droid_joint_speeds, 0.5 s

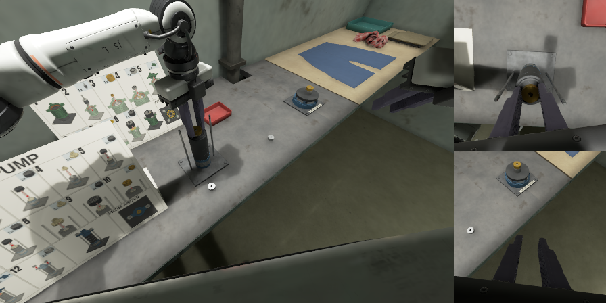R joints 75 96 -52 132 -104 88 59, 409 -446 282, 52 -23 -82, -41 -91 -1, 28. L joints 93 11 -84 76 -89 97 105, 504 24 185, 0 0 -100, 66 -75 0, 29. Torso joints 387. Base. Camera 144 -12 528, 60 -10 -79, -16 -99 0

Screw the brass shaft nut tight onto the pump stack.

[0.00, 0.00, 0.00, 0.00, 0.00, 0.00, 0.00, 0.78, -0.01, 0.02, 0.02, 0.02, 0.00, 0.00, -2.08, 1.00, 0.000, 0.000, 0.000, 0.000]
